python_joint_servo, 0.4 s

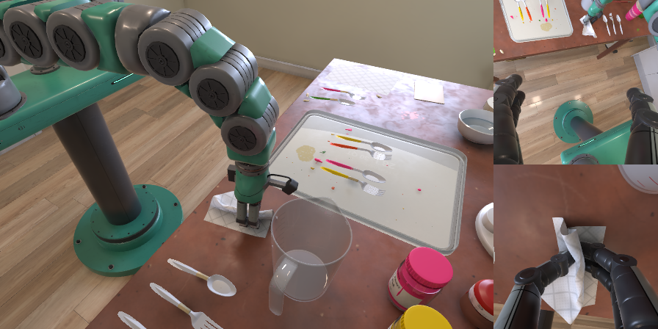R joints 5 26 -11 3 4 29 89, 815 -66 777, 1 1 -100, 30 -95 0, 0, tips 0 -7 145, 12 7 147, -12 9 146. L joints 17 -5 15 27 0 23 63, 438 255 1195, 42 -39 -82, -29 -91 28, 126, tips 0 75 145, 12 -74 147, -12 -74 147. Camera 1024 -374 1275, -43 59 -68, 82 57 -2
right.servo_j([0.092, 0.461, -0.190, 0.052, 0.073, 0.511, 1.550])
right.gripper.move(0.000)
right.move_thumb(0.000, -0.007, 0.145)
right.move_index(0.012, 0.007, 0.147)
right.move_middle(-0.012, 0.009, 0.146)
left.servo_j([0.302, -0.087, 0.256, 0.463, 0.007, 0.408, 1.094])
left.gripper.move(0.126)
left.move_thumb(0.000, 0.075, 0.145)
left.move_index(0.012, -0.074, 0.147)
left.move_middle(-0.012, -0.074, 0.147)

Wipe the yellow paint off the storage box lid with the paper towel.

right.servo_j([0.092, 0.462, -0.191, 0.053, 0.071, 0.508, 1.550])
right.move_thumb(0.000, -0.008, 0.145)
right.move_index(0.012, 0.005, 0.147)
right.move_middle(-0.012, 0.002, 0.147)
